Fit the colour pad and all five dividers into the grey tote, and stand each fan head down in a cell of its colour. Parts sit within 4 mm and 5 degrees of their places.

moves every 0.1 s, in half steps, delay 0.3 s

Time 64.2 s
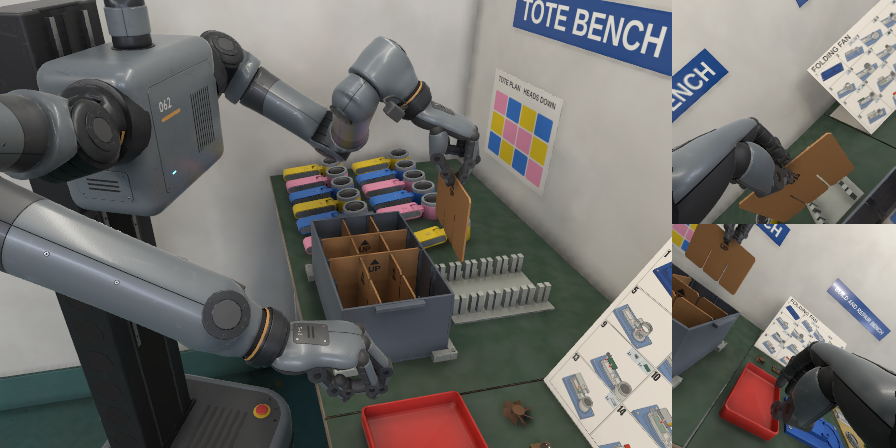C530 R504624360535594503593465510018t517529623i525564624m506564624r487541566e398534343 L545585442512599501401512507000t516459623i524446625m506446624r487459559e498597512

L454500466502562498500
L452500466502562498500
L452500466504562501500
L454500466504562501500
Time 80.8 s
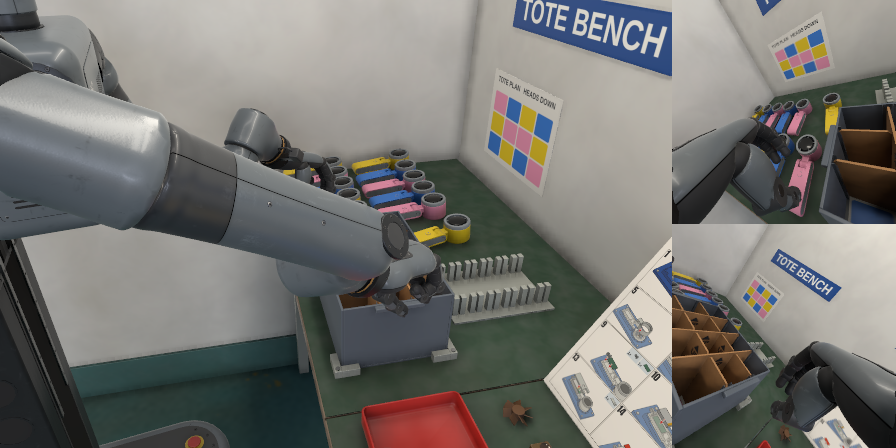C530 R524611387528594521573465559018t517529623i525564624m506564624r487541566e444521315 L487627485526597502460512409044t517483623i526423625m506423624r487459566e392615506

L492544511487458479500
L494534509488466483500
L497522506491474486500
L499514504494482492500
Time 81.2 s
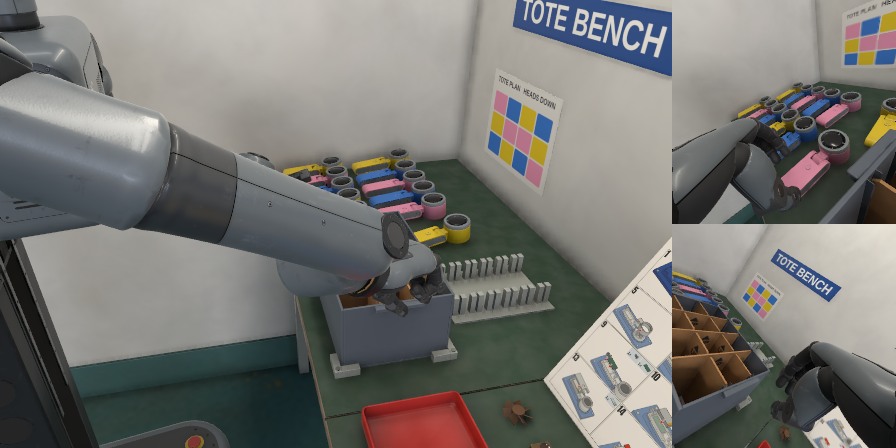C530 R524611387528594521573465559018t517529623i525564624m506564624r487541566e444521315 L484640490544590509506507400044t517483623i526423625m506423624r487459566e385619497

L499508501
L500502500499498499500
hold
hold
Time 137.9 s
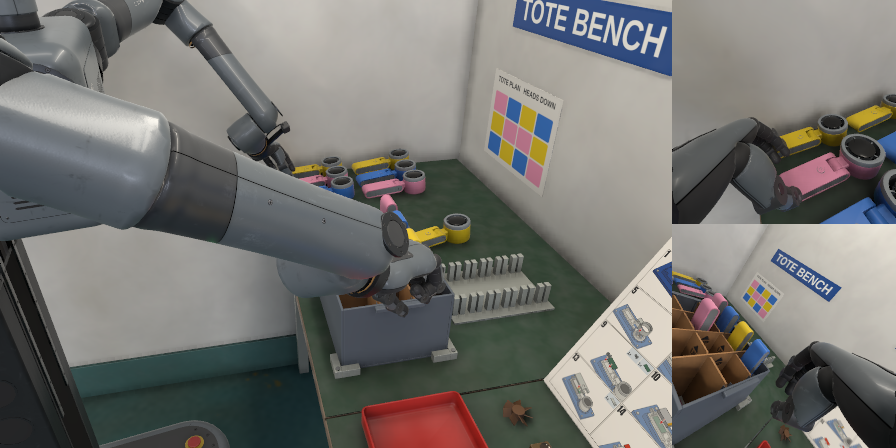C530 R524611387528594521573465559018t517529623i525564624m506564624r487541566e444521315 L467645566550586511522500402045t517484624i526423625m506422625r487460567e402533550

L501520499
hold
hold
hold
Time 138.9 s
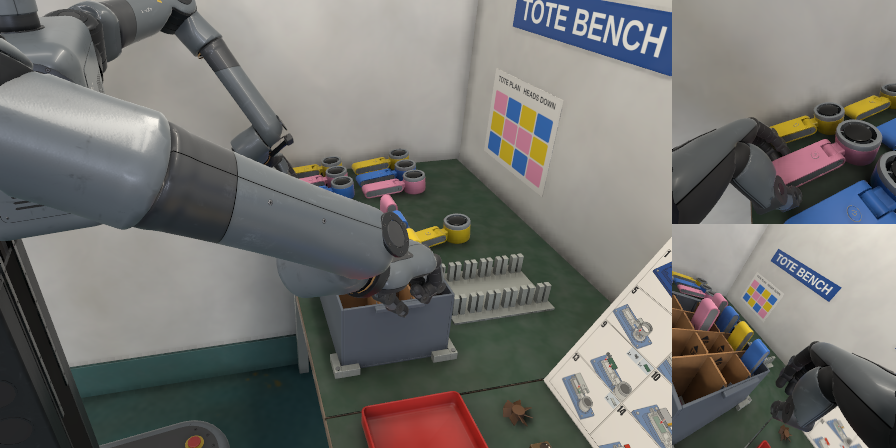C530 R524611387528594521573465559018t517529623i525564624m506564624r487541566e444521315 L468651564550586511522500402045t517484624i526423625m506422625r487460567e406537549

hold
Li499507500m500505500
Lt500500499i500502500m500505500
Lt501493499i500506499m500503499
Lt502479495i499511497m500508497r500500497
Lt503467490i499516495m500512495
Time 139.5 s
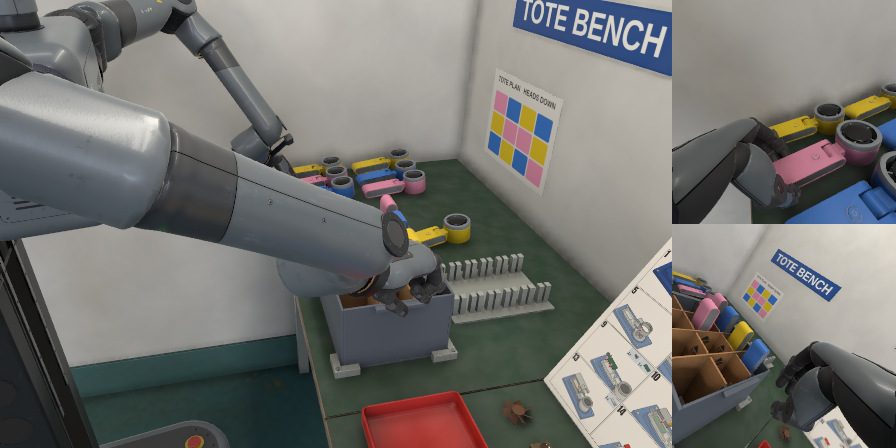C530 R524611387528594521573465559018t517529623i525564624m506564624r487541566e444521315 L468651564550586511522500402038t517481624i526427626m506427625r487460567e406537549

Lt503466489i499517495m500513495r500500497
L501486499t504466489i499518495m500514495r500500497
L500462497499498499500t504467489r500500497
L504436487492492500500r500500497
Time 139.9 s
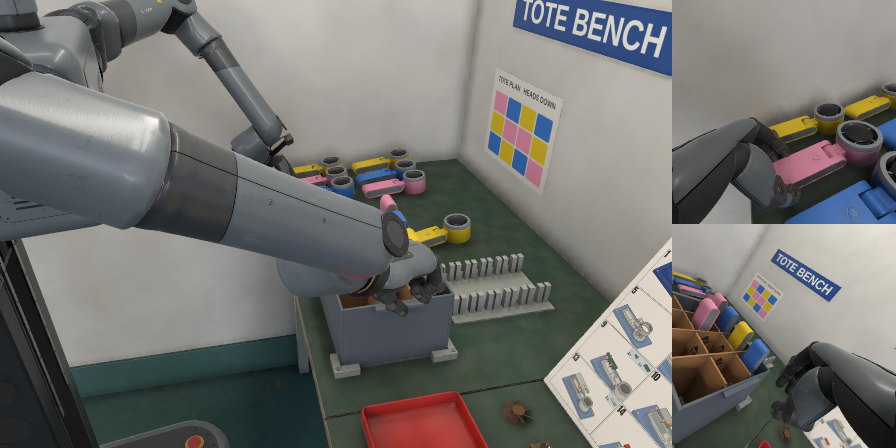C530 R524611387528594521573465559018t517529623i525564624m506564624r487541566e444521315 L468651564550586511522500402034t516479623i526428625m506428624r487459564e406537549

L510414473482484502500r500500497e460446501
L518400456469474503500e458444498
L523394442459468505500r500499497e459454496
L527390435455466503500e466464495
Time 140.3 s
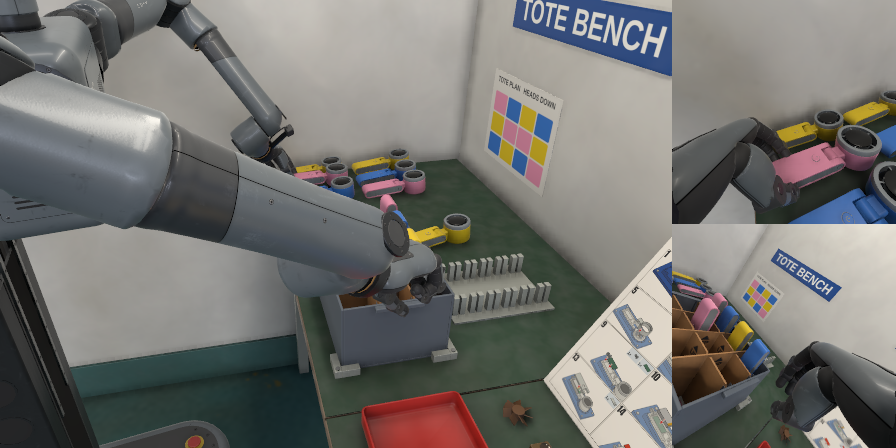C530 R524611387528594521573465559018t517529623i525564624m506564624r487541566e444521315 L469641562549587509526495404034t516479623i526428625m506428624r487459561e400529550

L527388435453464505500
L526388436453462505500t505467489r500499499
L526390433452462503500
L526390433452464503500
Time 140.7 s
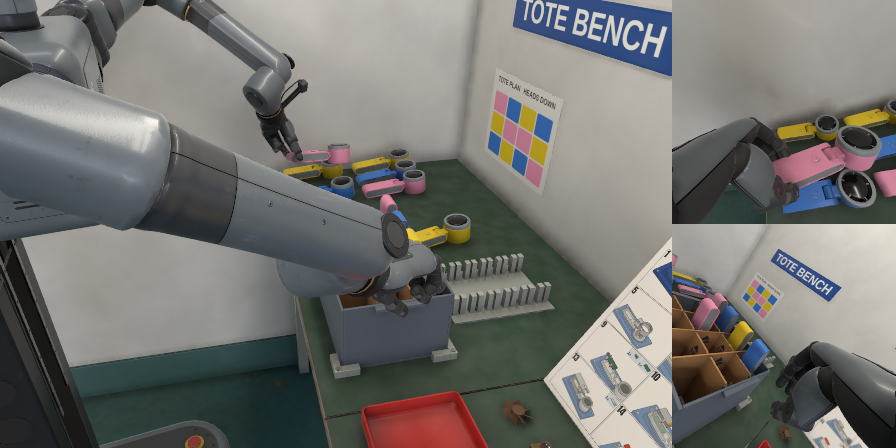C530 R524611387528594521573465559018t517529623i525564624m506564624r487541566e444521315 L474615547545589491551466421034t516479623i526428625m506428624r487458557e392520549

L526390433453464505500
L526390433453464505500e511482491
L526390433452464503500e511482491
L527390432452462503500
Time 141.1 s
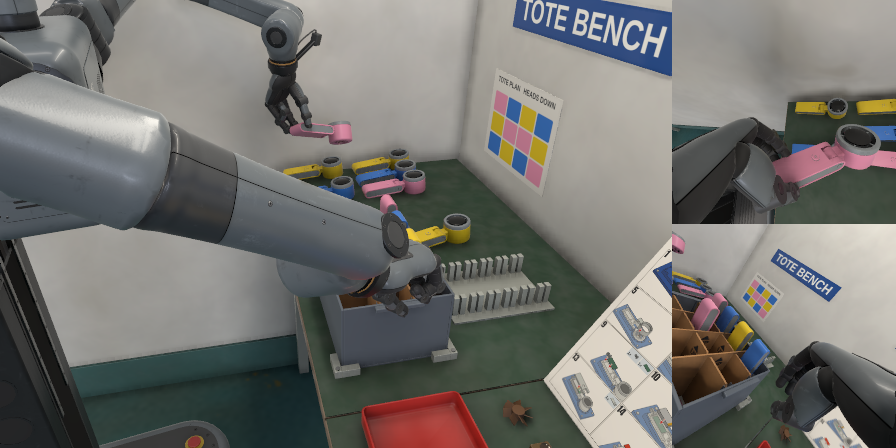C530 R524611387528594521573465559018t517529623i525564624m506564624r487541566e444521315 L479590532547584473571446455034t517479623i526428625m506428624r486458557e391517548

L526394430452462503500
L527410423448460505500
L529434413442454505500
L533462401441448504500e496508504
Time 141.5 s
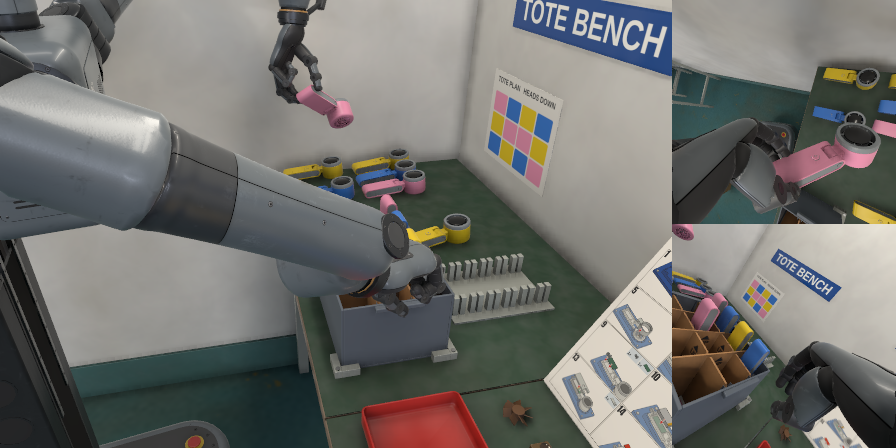C530 R524611387528594521573465559018t517529623i525564624m506564624r487541566e444521315 L485566516554573458580439497034t517479623i526428625m506429624r486458557e394514546

L535488386443444501500e492510506
L537500376452442498500
L538502372462440496500
L539500368470440496500
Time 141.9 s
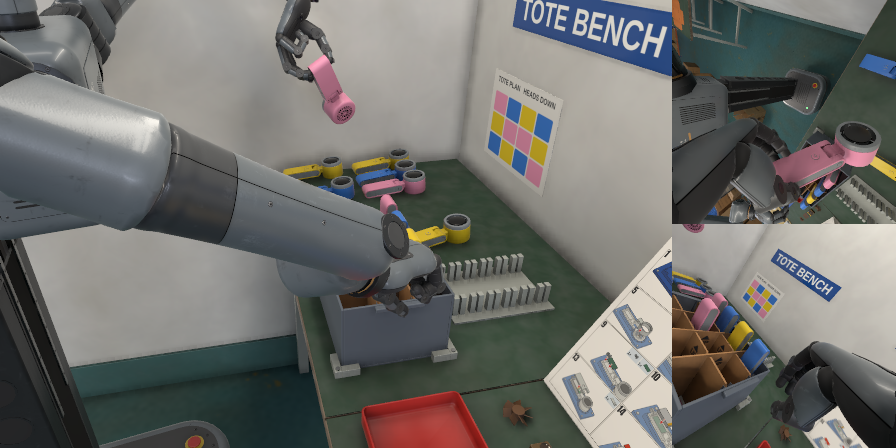C530 R524611387528594521573465559018t517529623i525564624m506564624r487541566e444521315 L492557495569556453572452550034t517479623i526428625m506429624r486458557e394516547

L539502365473440496500e542482482
L541502367472440495500e562462465
L541502367470440496500e580432435
L538518372473444496500e593416401
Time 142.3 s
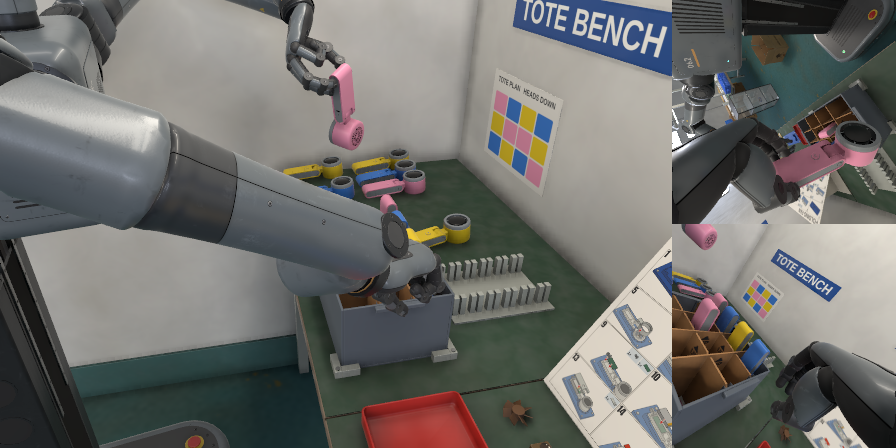C530 R524611387528594521573465559018t517529623i525564624m506564624r487541566e444521315 L501557471584546473545467583034t517479623i526428625m506429624r486458557e400515545

L537544382474448495500e604428378
L531572405480456495500e604468381
L522590429484468496500e599512404
L514588455489478497500
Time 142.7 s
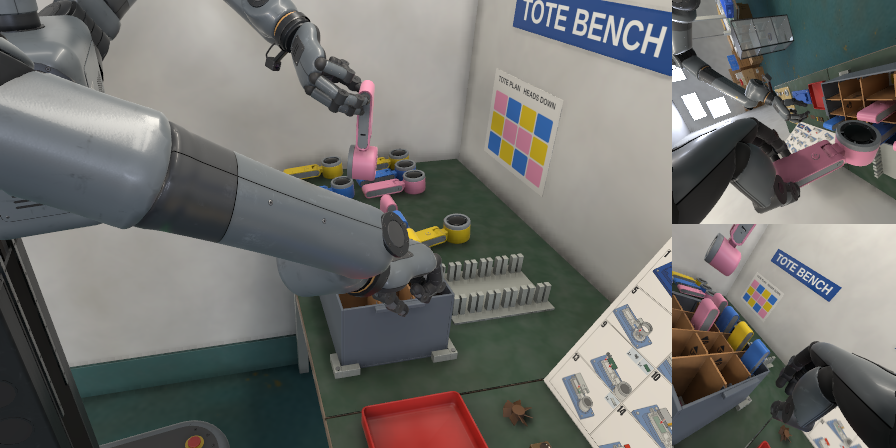C530 R524611387528594521573465559018t517529623i525564624m506564624r487541566e444521315 L511561441590542505500488599034t517479623i526428625m506428624r486458557e420499525

L507570473494486497500
L503544486
L498518493499498499500
hold
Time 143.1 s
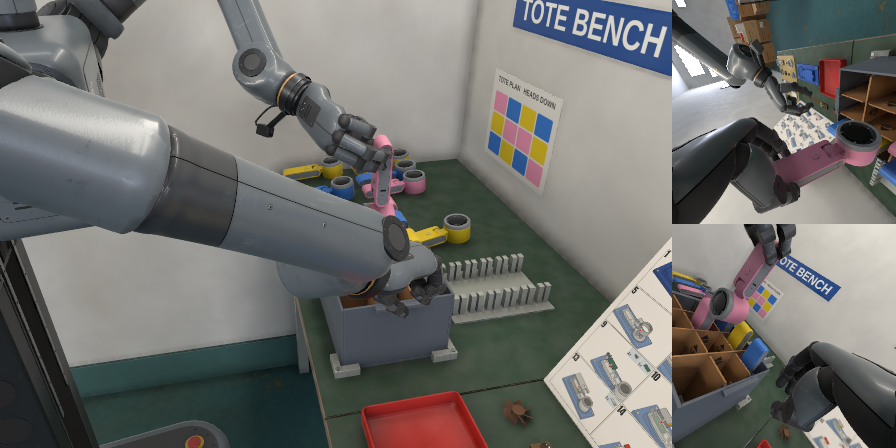C530 R524611387528594521573465559018t517529623i525564624m506564624r487541566e444521315 L515578430589542518482497598034t517479623i526428625m506428624r486458557e437504510

hold
hold
L499512499500500497500
L496524496500500494500
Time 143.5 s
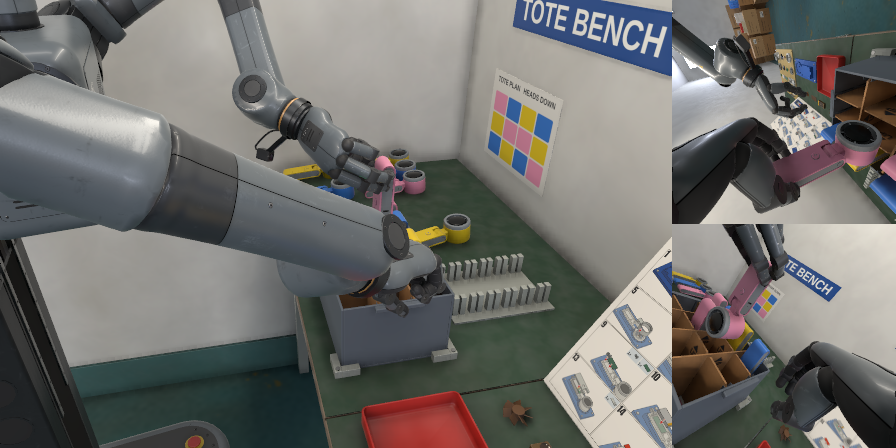C530 R524611387528594521573465559018t517529623i525564624m506564624r487541566e444521315 L515582429589542519480498598034t517479623i526428625m506428624r486458557e439506509

L496530499e514520491
L497532500
L497542500
L500552500
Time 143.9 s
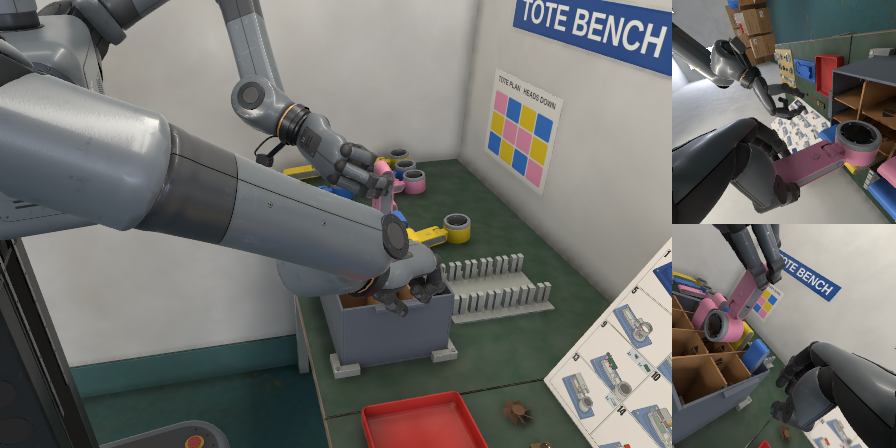C530 R524611387528594521573465559018t517529623i525564624m506564624r487541566e444521315 L514585428590540519480498598034t517479623i526428625m506428624r486458557e441509508

L500562500e524546490
L497568500e524548487
L497568500e521552493
L499562499e518552493
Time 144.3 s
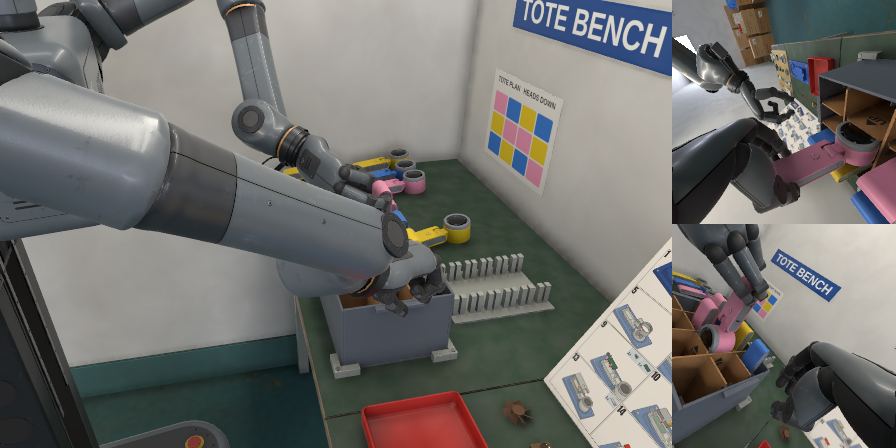C530 R524611387528594521573465559018t517529623i525564624m506564624r487541566e444521315 L514595428590540519480498598034t517479623i526428625m506428624r486458557e445517507

L500550500e514540488
L499536501
L497528500
L497522500
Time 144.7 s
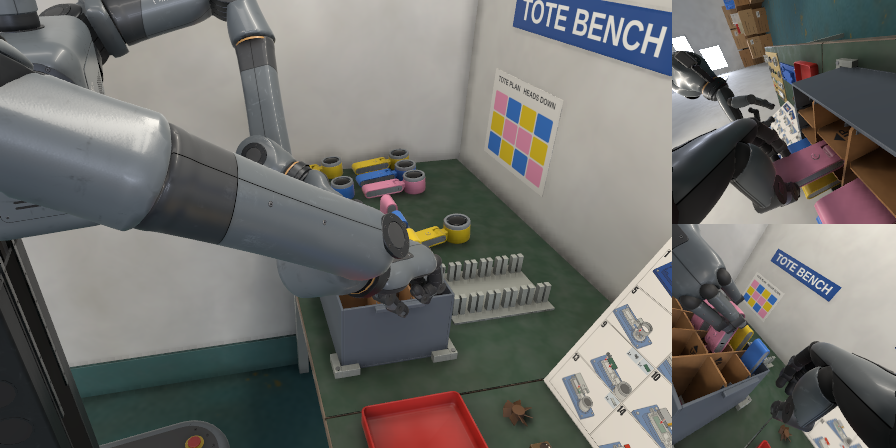C530 R524611387528594521573465559018t517529623i525564624m506564624r487541566e444521315 L514610428590540519480498598034t517479623i526428625m506428624r486458557e449528505

L499512499
L500504500
hold
hold
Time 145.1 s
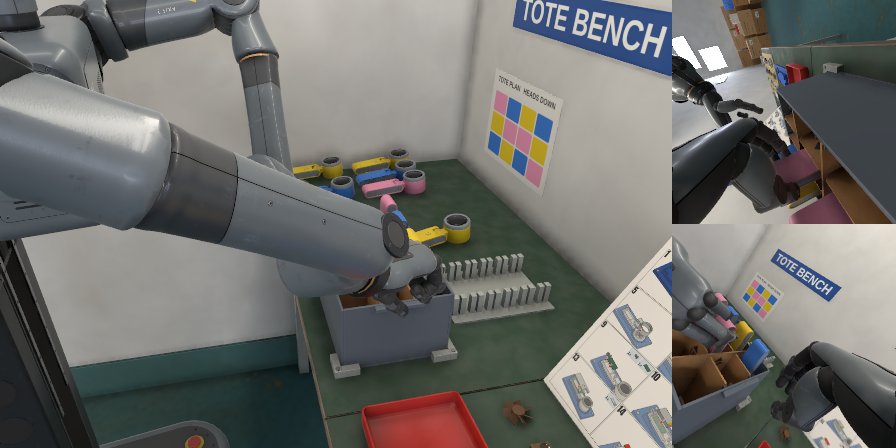C530 R524611387528594521573465559018t517529623i525564624m506564624r487541566e444521315 L514616428590540519480498598034t517479623i526428625m506428624r486458557e450532504

Lt501483496i499509498m500507498
Lt499500500i500501500m500501500
Lt500501500i500499500m500499500
Lt500501500i500498500m500498500
Lt500501500i500498500m500498500
Lt500502500i500497500m500497500
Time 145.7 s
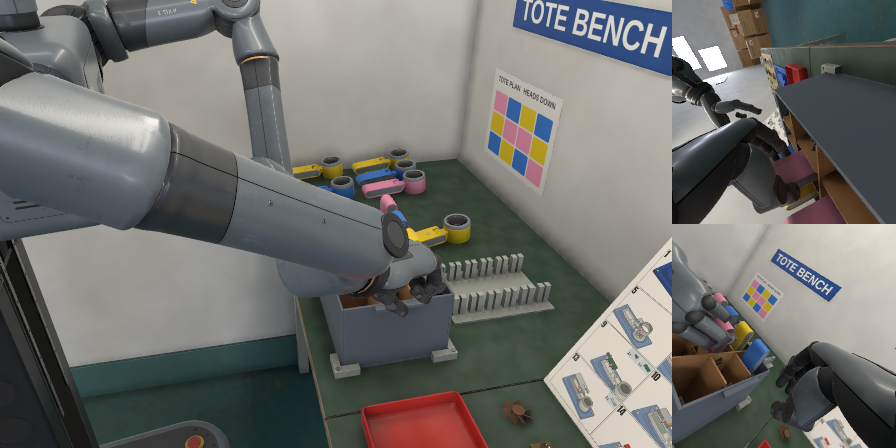C530 R524611387528594521573465559018t517529623i525564624m506564624r487541566e444521315 L514616428590540519480498598037t517481624i526427625m506428624r486458557e450532504

Lt500504500i500496500m500496500r500501504
Lt500503500i500498500r500501505
Lt500501500m500499500r500501505
Lr500501505
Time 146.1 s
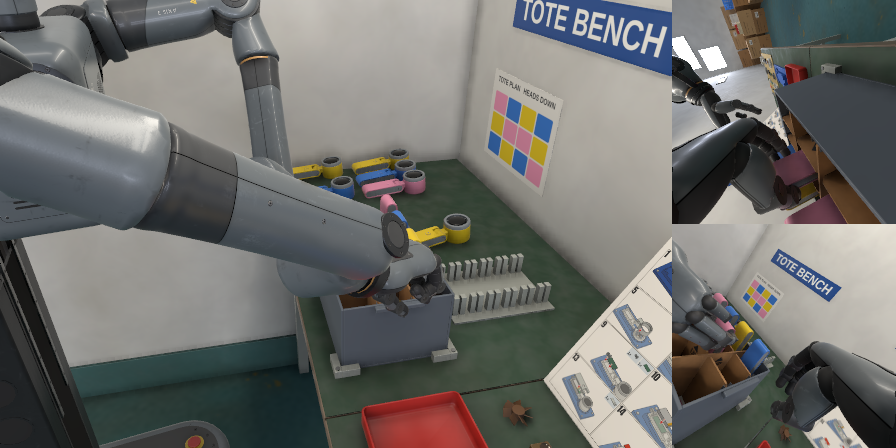C530 R524611387528594521573465559018t517529623i525564624m506564624r487541566e444521315 L514616428590540519480498598044t517484624i526423625m506423624r487458559e450532504

Lr500501505
L499500499
L494488497
L490466496
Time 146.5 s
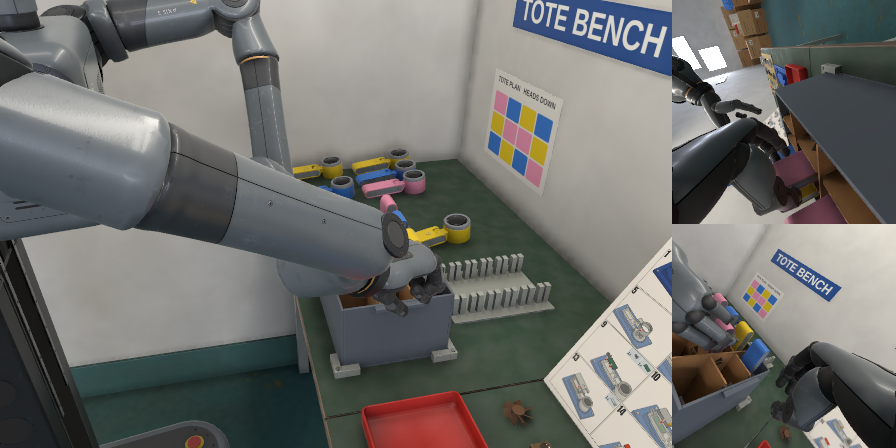C530 R524611387528594521573465559018t517529623i525564624m506564624r487541566e444521315 L514616428590540519480498598045t517484624i526423625m506423624r487460565e450532504

L479452507506498497500e489452503
L459452525514496494500e484438499
L444458549528494491500e479430499
L439470574544496492500e472424498
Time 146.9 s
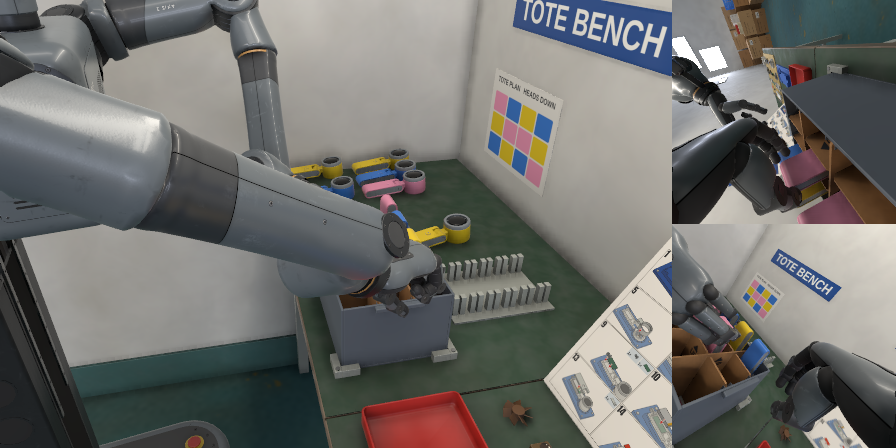C530 R524611387528594521573465559018t517529623i525564624m506564624r487541566e444521315 L512610428590539520479497598045t517484624i526423625m506423624r487460566e449527505

L439486597555500498500e465434516
L445500611562504505500e458460549
L454510619567508512500e451478567
L462520622570512520500e447486569
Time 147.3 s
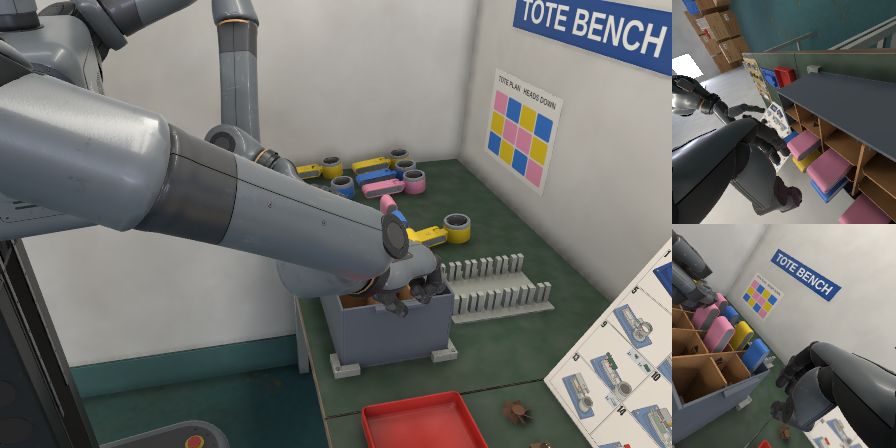C530 R524611387528594521573465559018t517529623i525564624m506564624r487541566e444521315 L497603447591525533478463590045t517484624i526423625m506423624r487460566e443511506

L468528622568514527500e448486559
L472532621568514533500e455486543
L476536619567514537500e466486526
L479540619566514542500e476496522
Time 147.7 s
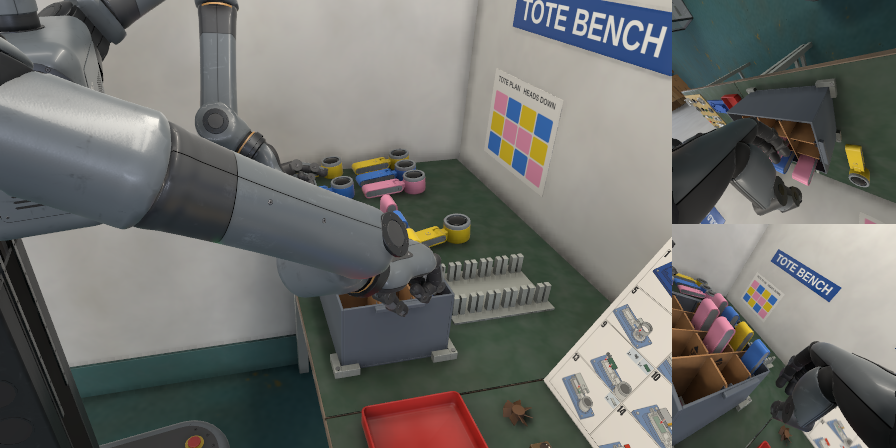C530 R524611387528594521573465559018t517529623i525564624m506564624r487541566e444521315 L490607470591521536492425566045t517484624i526423625m506423624r487460566e432507521

L482542619564516546500e483510523
L480544620561516549500e492520523
L479546619559518549500e499526518
L478548618556522552500e506532514
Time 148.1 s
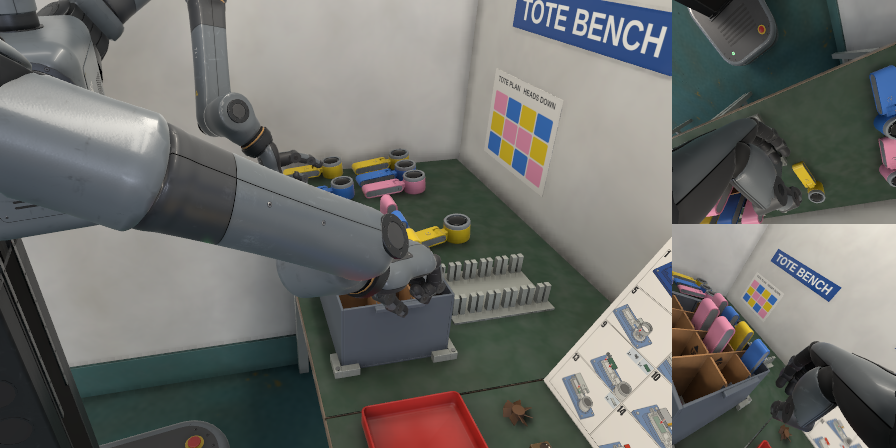C530 R524611387528594521573465559018t517529623i525564624m506564624r487541566e444521315 L486615496588530537523405521045t517484624i526423625m506423624r487460566e425507527

L475548618553524554500e505540521
L472546618550526554500e498548528
L468546616546532556500e486554537
L465544616540538556500e471556544
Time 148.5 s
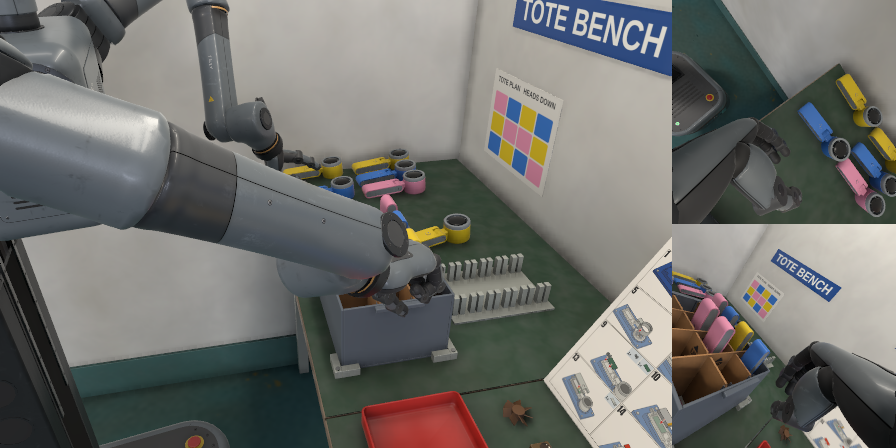C530 R524611387528594521573465559018t517529623i525564624m506564624r487541566e444521315 L481626522580546539557421476045t517484624i526423625m506423624r487460566e425513531

L462540616535544553500e451550550
L462534616528550552500e431546553
L465528611520550548500e423534548
L472524601513548541500e428524536
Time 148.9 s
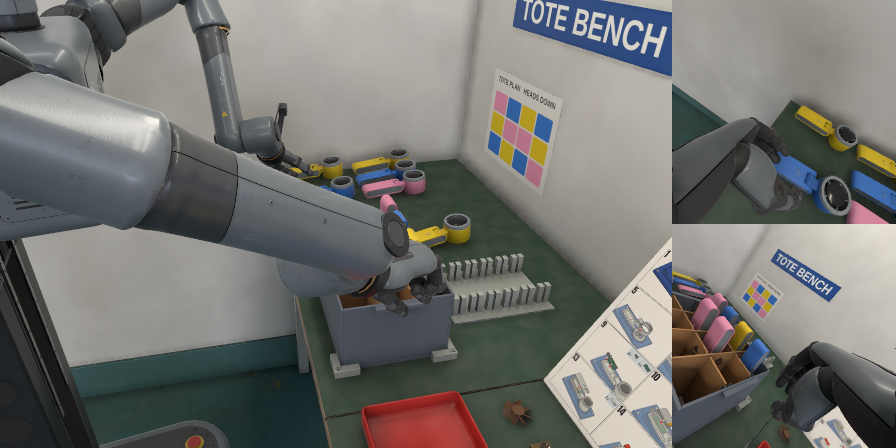C530 R524611387528594521573465559018t517529623i525564624m506564624r487541566e444521315 L473636547568565535569462438045t517484624i526423625m506423624r487460566e419524541

L481518585508544532500e440516525
L488514569506538525500e445512519
L492510554504530518500e459514513
L496506538502522513500e472512509
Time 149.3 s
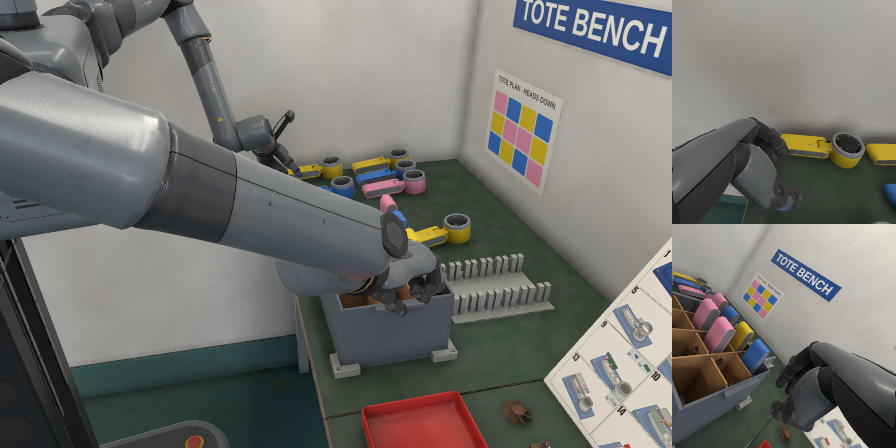C530 R524611387528594521573465559018t517529623i525564624m506564624r487541566e444521315 L467642569555581521549489414045t517484624i526423625m506423624r487460566e403530549

L499502524502512507500e485506504
hold
L501500501500502500500
hold
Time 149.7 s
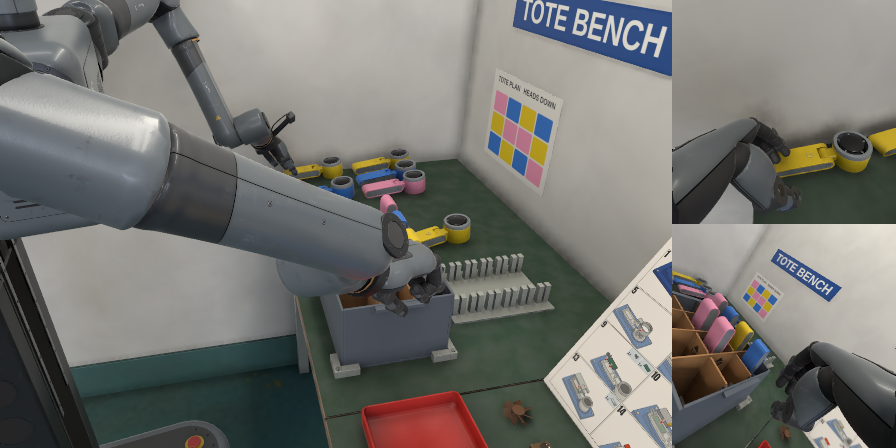C530 R524611387528594521573465559018t517529623i525564624m506564624r487541566e444521315 L465643578549586514535496406045t517484624i526423625m506423624r487460566e397532551

hold
Lt500505500i501494500m500494500
Lt500511500i501489500m500489500
Lt500516500i501484500m500484500
Lt500518500i501485500m500483500
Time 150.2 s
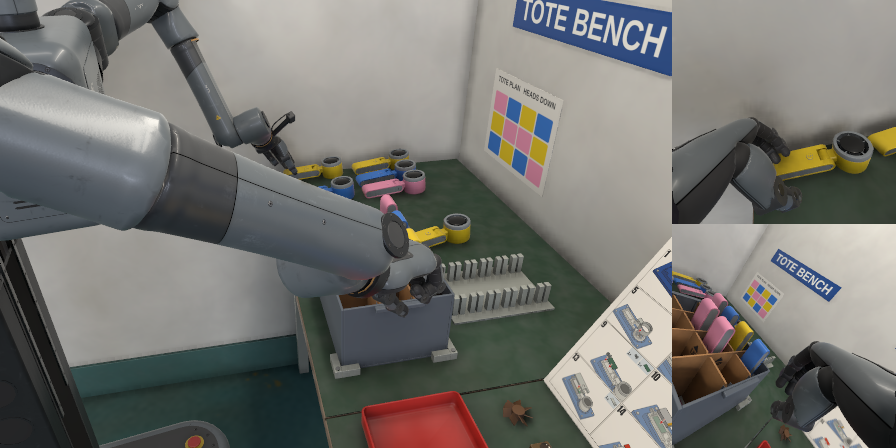C530 R524611387528594521573465559018t517529623i525564624m506564624r487541566e444521315 L465643578549586514534496406046t517485624i526422625m506422624r487460566e396532551

Lt500515499i501488500m500485500
hold
Li501495500
hold
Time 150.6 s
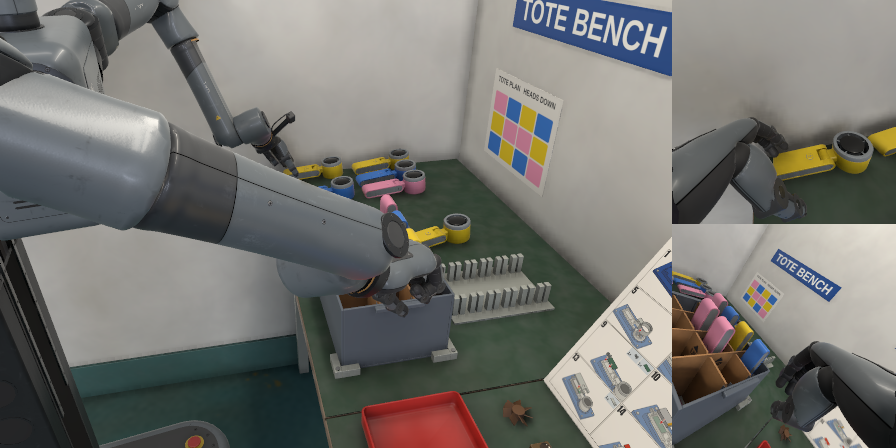C530 R524611387528594521573465559018t517529623i525564624m506564624r487541566e444521315 L466643578549586514534496406085t516505624i528403625m506402625r487460566e397532551

hold
hold
L500504500
L500514500e504512501
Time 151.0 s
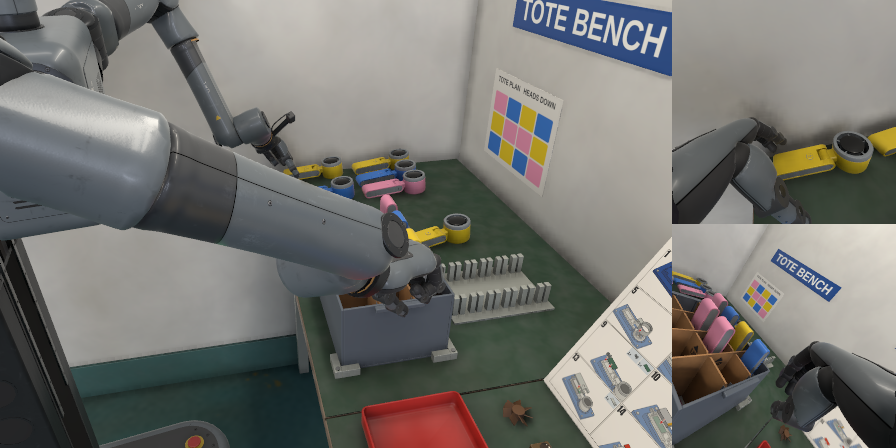C530 R524611387528594521573465559018t517529623i525564624m506564624r487541566e444521315 L466643578549586514534496406094t516508623i529398625m506398625r487460566e397532551

L500520500e503520503
L499522501500498500500e503522503
L499522501e500520503
L499524499e504522501
